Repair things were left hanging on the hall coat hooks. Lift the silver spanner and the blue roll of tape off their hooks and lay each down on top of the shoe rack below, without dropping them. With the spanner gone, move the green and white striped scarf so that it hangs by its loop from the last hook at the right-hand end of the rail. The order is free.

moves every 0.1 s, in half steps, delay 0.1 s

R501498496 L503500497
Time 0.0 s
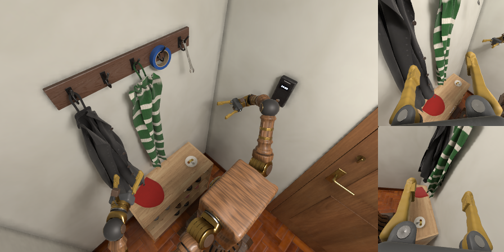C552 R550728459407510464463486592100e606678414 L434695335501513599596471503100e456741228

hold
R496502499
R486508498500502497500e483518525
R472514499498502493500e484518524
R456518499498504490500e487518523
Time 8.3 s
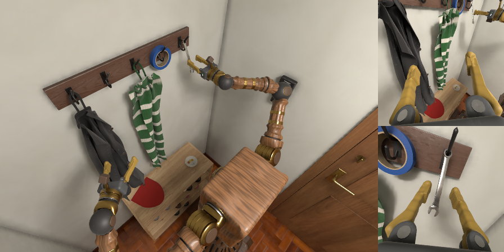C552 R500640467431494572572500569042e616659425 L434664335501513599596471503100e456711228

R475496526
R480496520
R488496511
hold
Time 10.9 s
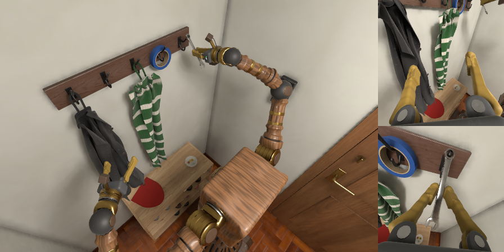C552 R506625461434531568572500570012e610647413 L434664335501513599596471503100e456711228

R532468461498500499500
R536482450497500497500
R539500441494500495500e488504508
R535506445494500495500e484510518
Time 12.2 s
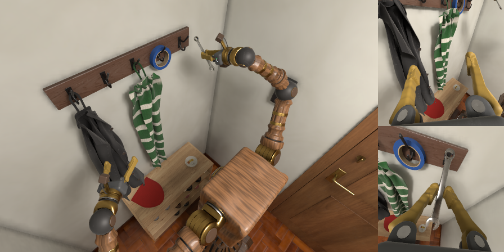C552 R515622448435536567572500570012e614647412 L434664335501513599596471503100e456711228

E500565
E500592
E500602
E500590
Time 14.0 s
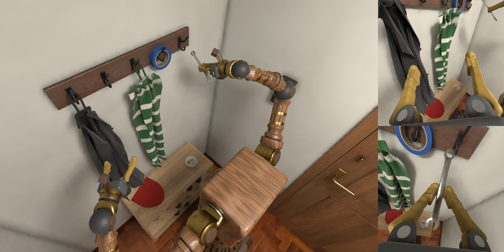C552 R512642444435542563569499572012e617653419 L434664335501513599596471503100e456711228

R484632467489492488500
R484632467489492488500
R484632467491492489500
R484630467491492489500
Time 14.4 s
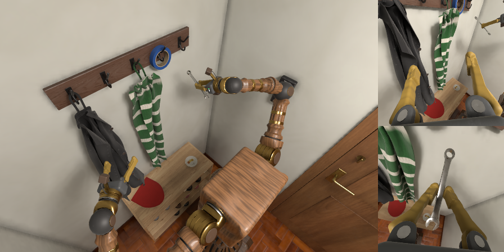C552 R508665439435549558566498575012e617657423 L434664335501513599596471503100e456711228

R484630467491492489500
R484630467489492488500
R482630466489492488500
R482630466491492489500
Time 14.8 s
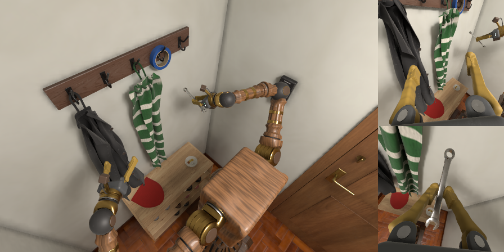C552 R505688434436557552562498578012e614661427 L434664335501513599596471503100e456711228

R482630466491492489500
R482630466491492489500
R481630464491492489500
R478630462491492489500
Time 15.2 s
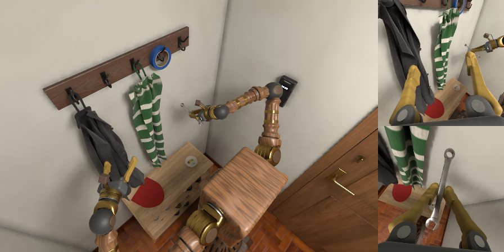C552 R501710429438563546559499581012e607664430 L434664335501513599596471503100e456711228

R478628462492494491500
R476628460492494491500
R475628459492494491500
R473626458492494491500
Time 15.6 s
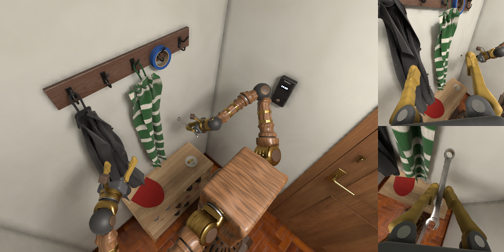C552 R496732423440569541556499583012e593669434 L434664335501513599596471503100e456711228

R473626458492496491500
R472624456492496491500
R470626455492496491500
R467624455492496491500
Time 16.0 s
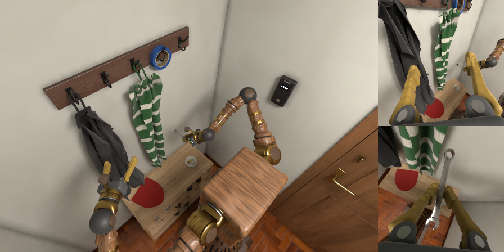C552 R491754416443574537554499584012e577678435 L434664335501513599596471503100e456711228

R467624455494496492500
R466622454494498492500
R464620453494498492500
R463620451494498492500
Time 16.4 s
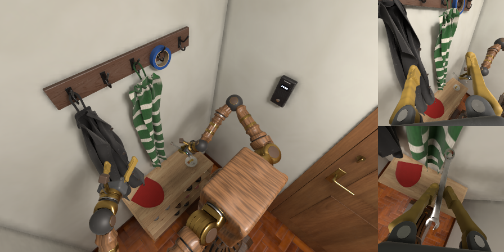C552 R484775409447578533553500585012e561692433 L434664335501513599596471503100e456711228

R463620451494498492500
R460618452495498493500
R460618452495500493500
R459616450495500493500
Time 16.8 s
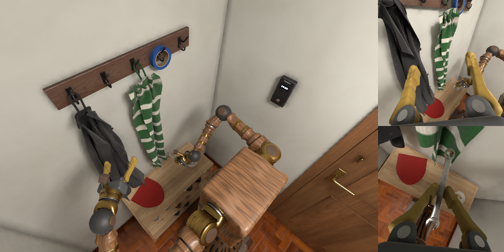C552 R477796401451582530552500585012e549707427 L434664335501513599596471503100e456711228

R459614450495500493500
R459604453495500493500
R463594457497500495500
R472572468498500496500
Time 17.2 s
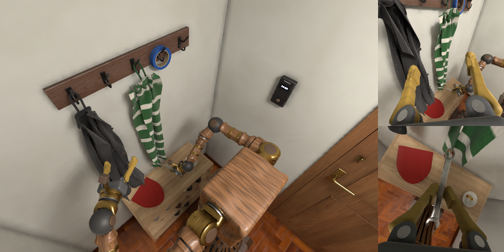C552 R470815393454584528552500585012e540722417 L434664335501513599596471503100e456711228

R482550478
R491526489498500499500
hold
hold
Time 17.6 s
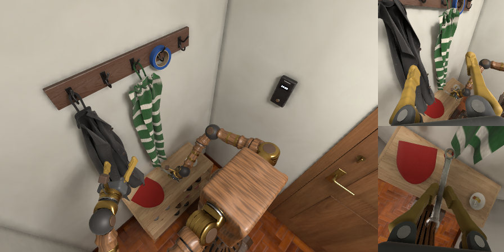C552 R467822391455585527552500585012e538728413 L434664335501513599596471503100e456711228

hold
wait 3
R504498501
hold
hold
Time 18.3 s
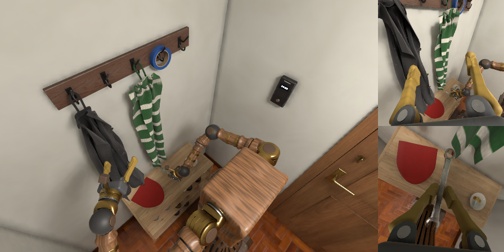C552 R467822391455585527552500585012e538728413 L434664335501513599596471503100e456711228

hold
hold
R505506497e498516496 L505504497e489484512
R505518497e498530496 L505518497e489498512
R505536497e498546496 L505536497e489516512
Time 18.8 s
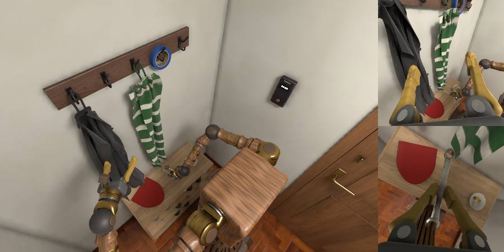C552 R467822391455585527552500585012e538729413 L434665335501513599596471503100e456713228

R503552497e500562494 L504550495e491530511
R503564497e499572492 L504562495e492540509
R504562498e499570492 L505560497e492536509
R505550497e500560494 L505548497e492528509
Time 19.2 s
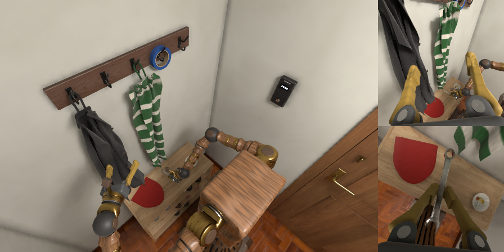C552 R467832391455585527552500585012e538739413 L434674335501513599596471503100e456722228

R505544497e498554496 L505544497e492522509
R505544497e498554496 L505544497e491522511
R504548498e498558496 L504546498e491526511
R504550498e498560496 L504546498e491528511
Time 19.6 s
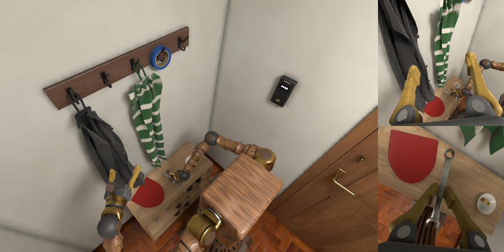C552 R467840391455585527552500585012e538747413 L434683335501513599596471503100e456730228

R504548498e500560497 L505548497e491528511
R504548498e500560497 L505548497e491530511
R504546498e500558497 L505546497e489530512
R504538498e498552499 L504538498e488524514
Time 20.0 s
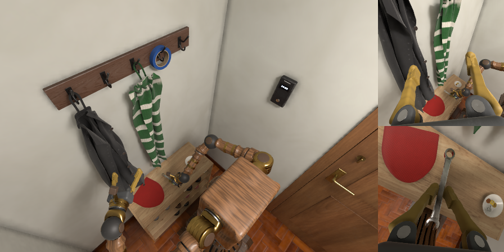C552 R467849391455585527552500585012e538756413 L434691335501513599596471503100e456739228

R504524498e498536499 L504522498
Re498522499 L505508497
hold
hold
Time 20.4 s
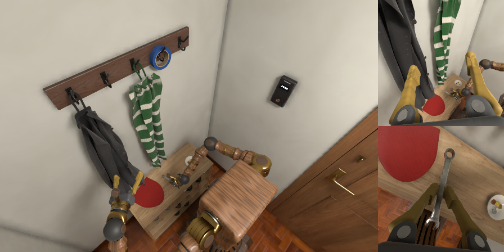C552 R467853391455585527552500585012e538759413 L434695335501513599596471503100e455742229

hold
R499514502
R493534508
R487560515
